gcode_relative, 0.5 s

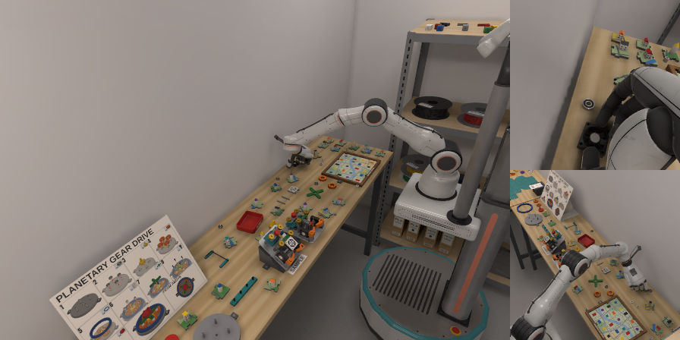R 785 49 0, 33 -7 -94, -18 -98 1, 19, tips 24 38 154, 24 94 156, 9 62 101, -14 57 90, -30 56 81. Base. Camera -60 1421 1004, 54 -65 -54, -80 -60 -8

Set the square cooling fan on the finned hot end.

G91 G1 X-0.2 Y0.6 Z12.0 A0.0 B0.0 C0.0 S3.6
M100 (thumb) 0.0 2.3 0.3
M100 (index) -0.4 -1.4 -0.3
M100 (middle) 0.0 0.2 -7.1
M100 (ring) -0.3 1.2 -7.2
M100 (little) -0.7 2.1 -5.7
